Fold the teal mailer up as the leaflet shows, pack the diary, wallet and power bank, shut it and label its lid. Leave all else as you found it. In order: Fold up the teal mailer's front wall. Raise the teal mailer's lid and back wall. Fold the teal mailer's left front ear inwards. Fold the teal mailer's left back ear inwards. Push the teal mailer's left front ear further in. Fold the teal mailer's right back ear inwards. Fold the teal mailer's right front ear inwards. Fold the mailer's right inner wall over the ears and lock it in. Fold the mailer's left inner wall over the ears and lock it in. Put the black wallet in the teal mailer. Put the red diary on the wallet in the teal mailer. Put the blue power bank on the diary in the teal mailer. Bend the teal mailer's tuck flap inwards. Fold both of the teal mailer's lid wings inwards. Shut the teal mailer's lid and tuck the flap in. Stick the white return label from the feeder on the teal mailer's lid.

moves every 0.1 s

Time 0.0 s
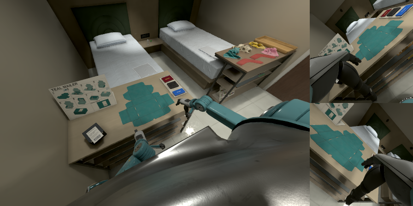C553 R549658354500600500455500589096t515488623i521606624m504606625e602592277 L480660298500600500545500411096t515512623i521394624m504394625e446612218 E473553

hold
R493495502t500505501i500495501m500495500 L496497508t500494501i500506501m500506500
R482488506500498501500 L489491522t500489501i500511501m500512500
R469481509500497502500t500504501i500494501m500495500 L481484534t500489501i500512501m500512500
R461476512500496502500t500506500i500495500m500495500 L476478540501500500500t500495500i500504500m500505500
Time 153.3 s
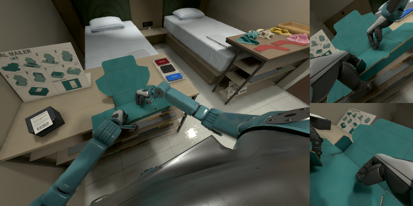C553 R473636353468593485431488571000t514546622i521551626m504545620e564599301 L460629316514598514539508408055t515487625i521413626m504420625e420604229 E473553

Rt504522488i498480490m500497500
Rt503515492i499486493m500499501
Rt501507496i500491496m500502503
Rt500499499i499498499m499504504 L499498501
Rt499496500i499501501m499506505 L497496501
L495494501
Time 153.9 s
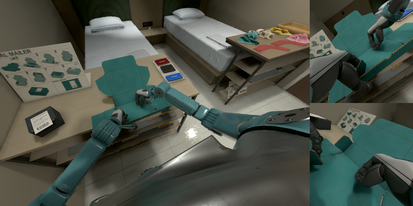C553 R473636353468593484431488571000t515543622i523551626m504545620e564599301 L459628316514598514539508408055t515487625i521414626m504420625e420604230 E473553

Rt500498500 L495494501
Rt500501500i499498499m499505505 L496492501
Rt501512496i498490496m499502503 L496490501
Rt502523490i497483492m500498501 L496487501
Rt503525488i497481490m500497500 L496485502
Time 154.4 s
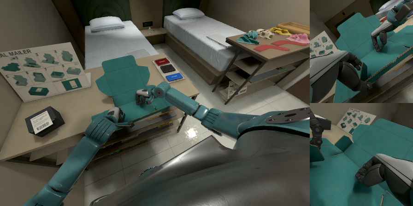C553 R473636353468593484431488571000t514546621i520551626m504545620e564599301 L456622316514598514539508408055t515487625i521414626m504420625e418603231 E473553

L496484503500501498500
L496484505500503496500i500502500
Rt504521489 L495485508499506492500t500501500i500504500
R504514498t503513493i501486494m500500502 L495485511499509488500i500504500
Rt502506497i502491497m500502504 L495486512500509488500i500504500
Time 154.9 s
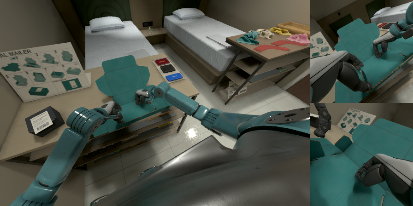C553 R473636353467593484431488571000t515548621i525549625m504544619e564599301 L455614319528595511530503405054t515488625i521418626m504420625e414600233 E473553

Rt500497500i500498500m499505505 L496489510500508489500t500491499i500504500m500503500
R505513497t499493501i497503501m499507506 L497493507500505493500t500500499i500501500m500500501
Lt500501500m500499500
Rm498507506 Lm500499500
hold
Rm498507506
hold
Rt499496501
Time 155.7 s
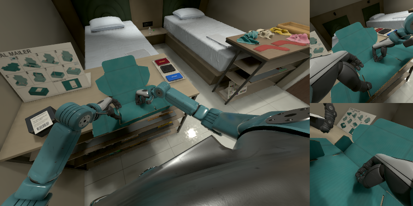C553 R473636353467593484431488571000t515544621i523552626m504544620e564599301 L454611321536593510525500403052t515487624i521419626m504420625e412598234 E473553

L501502501
Rm498508506
hold
Rt500496501
Rm497508506
hold
Rt499496501m497508505 L501500505500501501500t500496500i500504500m500504500
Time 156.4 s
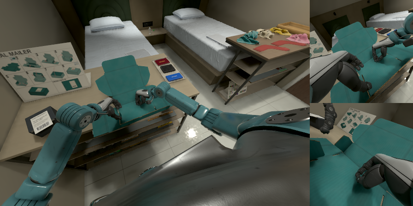C553 R473636353467593484431488571000t516542621i523552626m504544620e564599301 L454612321536593510525500403052t515487624i521419626m504420625e412598234 E473553

Rt499488502i501508502m497515507 L504498514501503504500t500494500i500505500m500505500
R505510497t499476502i501522502m497528507 L507496524502506507500i500505500m500505500
R506500497t499471501i500524501m497534507 L510495533504509509500t500495500i500506500m500505500
R507488498t498473502i499520499m499533507 L510495536504509510500t500496500i500506500m500505500
R511475499499499500500t498480501i498511498m501525503 L509495530504508509500t500496500i500506500m500505500
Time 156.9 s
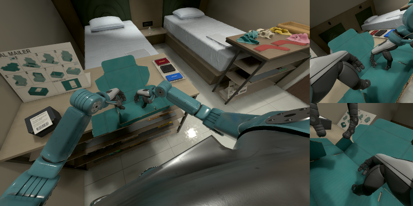C553 R475634351469594483431490571045t515515623i523576627m501574626e566599301 L457610333525596510513507401037t515480625i521428626m504428625e415593245 E473553

R518464500499499501500t500495501m502510500 L506496520503506507500t500496500i500506500m500505500
R526461501498501502500t500502500i499501499m501501499 L504498510t500495500i500506500m500505500
R530465503498504505500t500505501m501497500 Lt500495500i500506500m500505500
R529475506498509509500m500497500 Lt500495500i500506500m500505500
R526485508498512512500m500498500 Lt500495500i500506500m500505500
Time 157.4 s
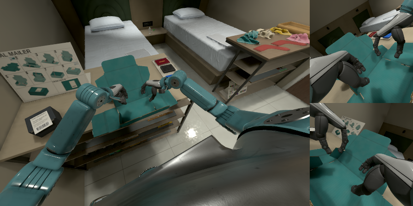C553 R487617352461591483436487576053t515512624i521580626m503581626e578595301 L459609339520597511507510401022t515473625i521437626m504436625e417590250 E473553

R524490509498513514500 Lt500495500i500507500m500505500
R524492509498513514500 Lt500495500i500507500m500505500
R524492508498513513500t501501500i500499499m501499499 Lt500495500i500507500m500505500
R523492508498513513500 Lt500495500i500506499m500505500
R523492508498514514500 Lt500494500m500505500
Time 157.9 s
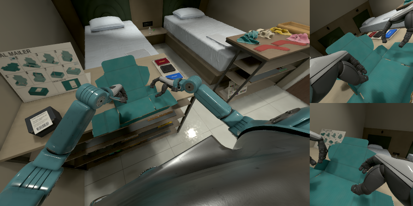C553 R499611357437577492460477589051t515514624i521579625m504580625e589597289 L459609339520597512508510401005t516466625i521447626m504443626e417590250 E473553

R523492508498514514500t500501500 Lt500494500m500505500
R522492508498513513500 Lt500494500i500501500m500505500
R520493507498512512500 Lt500497499m500501499
R517494506499510510500 Lt500489496i499507497m500504498
R513496504499507508500 Lt502479491i499514494m500507496
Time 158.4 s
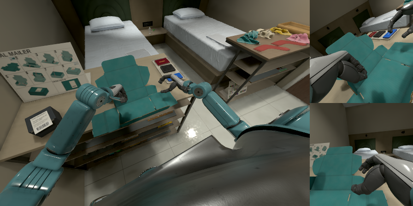C553 R510606362420560507489473596050t515514624i521579625m504579625e591600277 L459609339520597512508510401000t515458624i521450625m504450624e417590250 E473553

R506498502 Lt502481492m500506497
R502500501500501501500 Lt502490497i499507498m500502500
Lt500499500i498501500m500499501
hold
Lt500498499i500502499
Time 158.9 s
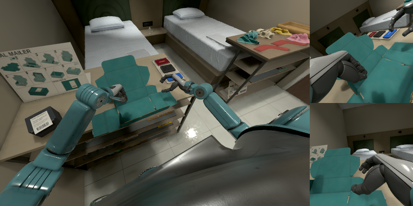C553 R511606362419558509491473596050t515514624i521579625m504579625e591600276 L459609339520597512508510401000t514459624i521450626m504451625e417590250 E473553

hold
hold
L499499499t501497499i500499500
Lt501496499i500499500
hold
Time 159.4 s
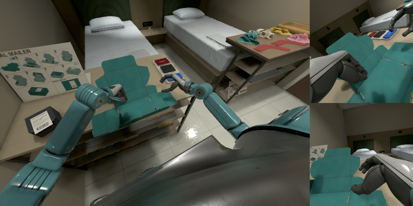C553 R511606362419558508491473596050t515514624i521579625m504579625e591600276 L459609339520597512508510401000t514460624i521452625m504451625e416590250 E473553

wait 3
Lt501496498i500498500
hold
L502505502
L504515506
L507523510
L507527511e508502502
L507526510
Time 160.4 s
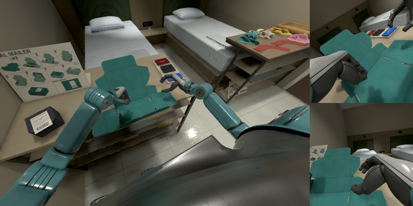C553 R511606362419558508491473596050t515514624i521579625m504579625e591600276 L461615342520597511508510401000t514461624i521452625m504451625e419591250 E473553

L505523508t500496499
L505521505
L504519504i501498500
L503518504
L502518503
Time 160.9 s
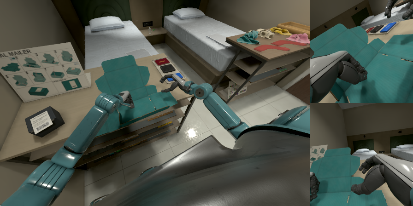C553 R511606362419558508491473596050t515514624i521579625m504579625e591600276 L463628345520597511508510401000t514461624i522452625m504451625e423593251 E473553

L503517502
L502514502i500498500
L501511501
L500510501
L500507500
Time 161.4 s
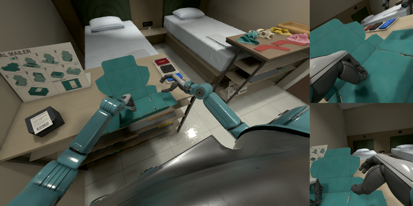C553 R511606362419558508491473596050t515514624i521579625m504579625e591600276 L464635346520597512508510401000t514461624i522452625m504451625e426594250 E473553

L500503500
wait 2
L500503500
L500506499
L500509499
L500511499t502487495i500505497m501503499
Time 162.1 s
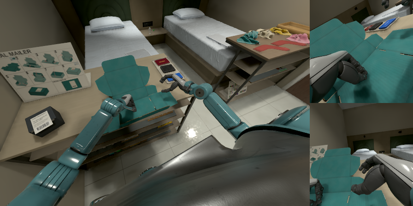C553 R511606362419558509491473596050t515514624i521579625m504579625e591600276 L464636347520597512507511401000t514461624i522452625m504451624e426595250 E473553

L500514499t503476489i498512493m501506497
L500515499t505469485i498516491m501508496
L500515498
hold
L500515498
Li500519490
hold
R500501503
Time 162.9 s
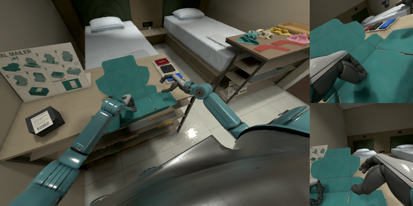C553 R511606363419558509491473596050t515514624i521579625m504579625e591600277 L464636347520597513507512401000t514457623i520451625m505453622e426595251 E473553

R502505513499500502500 L500516498
R504511526498500505500 L500517498
R507515538497500507500e498493527
R509518546496500508500e490495531
R509521550496501508500e478499532
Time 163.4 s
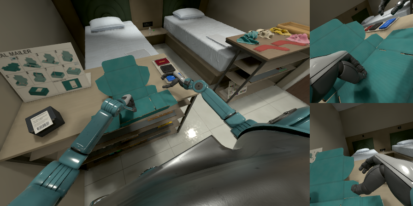C553 R514612379413550506493477597050t515514624i521579625m504579625e590597287 L464636347520597513507512401000t514457623i520451625m505453622e426595251 E473553

R508522549496501508500e466502531
R501526544497501506500e459503530
R495531539498500504500
R488536533
R483536526500501500500
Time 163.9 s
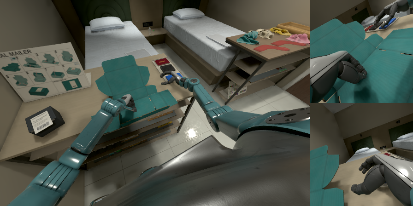C553 R512625399409542504495480598050t515514624i521579625m504579625e569597304 L464636347520597513507512401000t514457623i520451625m505453622e426595251 E473553

R475531513
R470523501
R470515494
R475509491
R485505494
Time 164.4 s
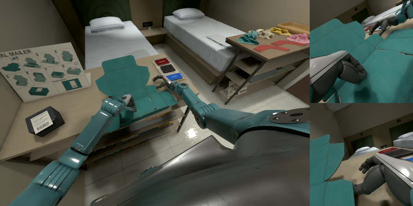C553 R498634397409542505496480598050t515514624i521579625m504579625e555596307 L464636347520597513507512401000t514457623i520451625m505453622e426595251 E473553

R494503498
hold
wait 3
R500502502t500499500
R500503503
R500503503
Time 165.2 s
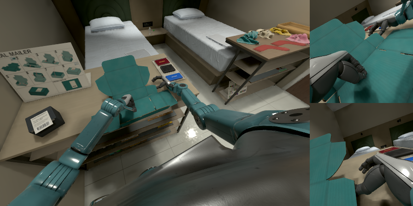C553 R497634397410542505496480598050t515514624i521579625m504579625e555597306 L464636347520597513507512401000t514457623i520451625m505453622e426595251 E473553

hold
hold
R504494494496499501500
R507487485493498502500
R505485478490496503500
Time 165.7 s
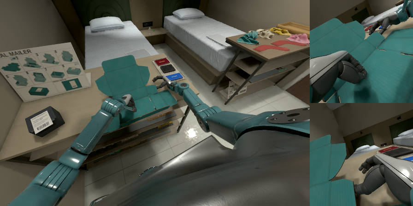C553 R499631394409541502495484599050t515514624i521579625m504579625e560599303 L464636347520597513507512401000t514457623i520451625m505453622e426595251 E473553

R498486476488495504500t501500500
R489489478486493504500
R482492480484492503500e513494504
R476496484484491502500
R473499488485490502500
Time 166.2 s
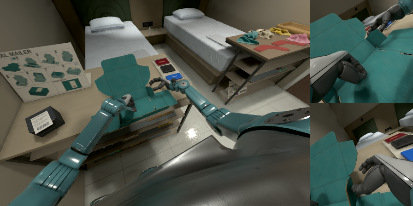C553 R493625382408534481483508598049t514515624i521579625m504579625e569598302 L464636347520597513507512401000t514457623i520451625m505453622e426595251 E473553

R474501493487491501500i500500501
R479503496490493501500 L500518498
R488503499494496500500
R495502501t501499501
hold
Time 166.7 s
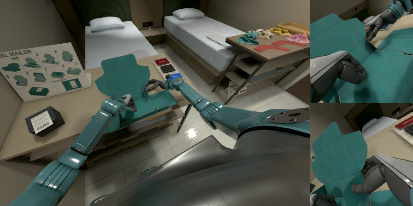C553 R484625378410529466472522593050t515514624i521579626m504579625e563596307 L464636348520597513507512401000t514457623i520451625m505453622e426595251 E473553

hold
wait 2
R499502502
hold
Rt500501499
R499501502
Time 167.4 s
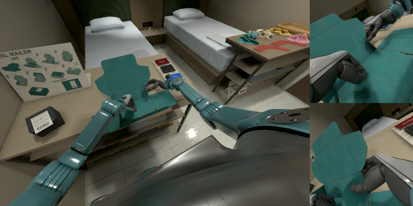C553 R484625379410529467473522594051t516514625i521579626m504579625e563595307 L464636348520597513507512401000t514457623i520451625m505453622e426595251 E473553

hold
hold
Ri500499499
R498503501498500500500t500505500i500495499m500496500
R496504501497500500500i500495500
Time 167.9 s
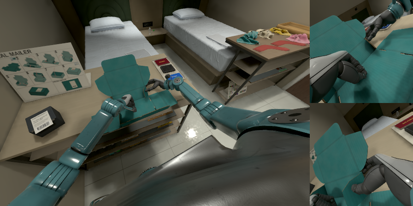C553 R483626378410529466472524593045t515517624i521576625m504577625e563595307 L464636348520597513507512401000t514457623i520451625m505453622e426595251 E473553

R494504500497499499500i500496500m500496500
R494504500496499499500t500504500i500496500m500496500
R495505500496499499500i500501500m500496500
R495505499497499500500t500503500m500496500
R495504499497499500500t500498500i500502500m500496500
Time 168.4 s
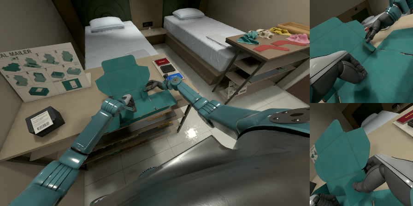C553 R481627377411528463471529591036t516521624i521574625m504571625e560595309 L464636348520597513507512401000t514457623i520451625m505453622e426595251 E473553

R494504500496499499500m500496500
R494504500496499499500m500496500
R494505500496499499500m500496500
R495505500497499499500m500496500
R495504500497499499500m500496500
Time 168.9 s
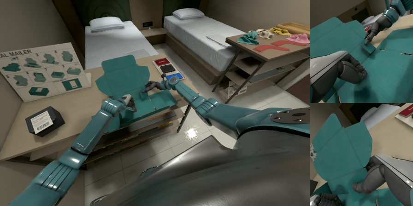C553 R479628376412526460470535589037t515518624i521575625m504565625e558594310 L464636348520597513507512401000t514457623i520451625m505453622e426595251 E473553

Rm500496500
Rm500496500
Rm500496500
Rm500496500
Rm500496500
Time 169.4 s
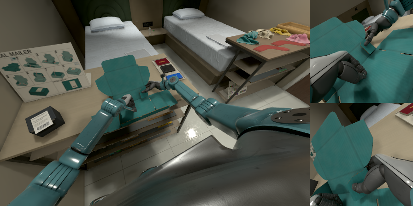C553 R478628376413526459469536588034t515518624i521575625m504559625e557593311 L464636348520597513507512401000t514457623i520451625m505453622e426595251 E473553

Rt500506500i500497500m500499500
Rt501518497i499490499m500496498
Rt501524494i499486497m500494496
Rt501517495m500493496
Rt500511498i500491498m501488496
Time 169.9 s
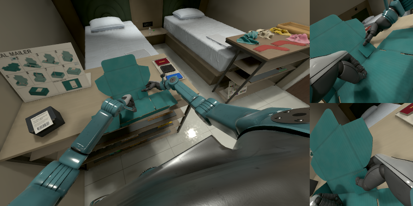C553 R478628376413526459469536588005t516538620i520561622m504555623e557593310 L464636348520597513507512401000t514457623i520451625m505453622e426595251 E473553

Rt500505500i500494499m501488497
Rt500507499i500494499m500488496
Rt500510497i500493498m500486494
Rt501514495i500492498
Rt500507498i500497499m501493497
Rt500501500i500501500m500501500
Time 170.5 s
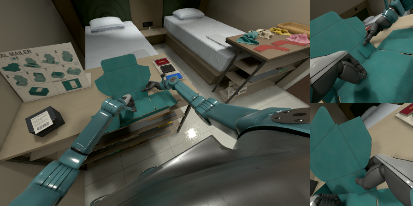C553 R478628376413526459470536588004t516536622i521557623m505553625e557593311 L464636348520597513507512401000t514457623i520451625m505453622e426595251 E473553

Rt500499500i500502500m500502500
Rt500499500i500503500m500502499
Rt500498500i500503500m500502499
Rt500497500i500503500m500503500
Rt499488501i500511502m500510500
Rt499478501i500518502m500521500
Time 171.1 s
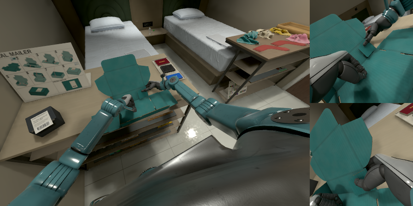C553 R478628376413526459470536588012t516533622i521562623m504557625e558593310 L464636348520597513507512401000t514457623i520451625m505453622e426595251 E473553

Rt499471500i500522502m500523500
Rt499474499i500514501
Rt499485499i500506500m500508500
Rt500501501i500499500
Rt500508501i500499500
